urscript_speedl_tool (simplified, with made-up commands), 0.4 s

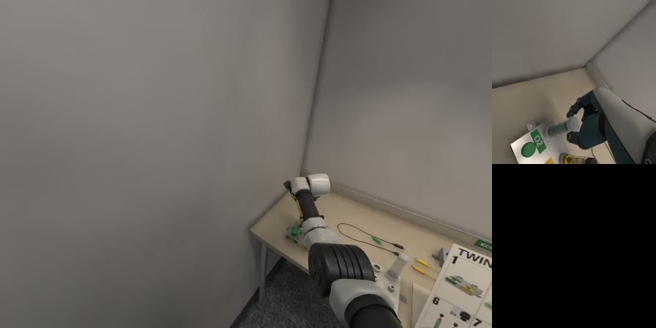R 260 566 618, 2 100 -1, 20 0 98, 12, tips 7 25 125, 23 59 126, 6 45 69, -10 42 62, -22 41 55. Base. Camera 719, 0 49 87, 100 0 0

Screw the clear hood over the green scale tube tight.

speedl(in_tool([0.000, 0.000, 0.000, 0.00, 0.00, 0.00]), a=5)
rq_move(255)
set_thumb([0.000, -0.020, 0.004])
set_index([-0.008, 0.025, 0.008])
set_middle([0.000, 0.000, 0.000])
set_ring([0.000, 0.000, 0.000])
set_little([-0.001, 0.000, 0.003])
set_base([0.000, 0.000, 0.000])
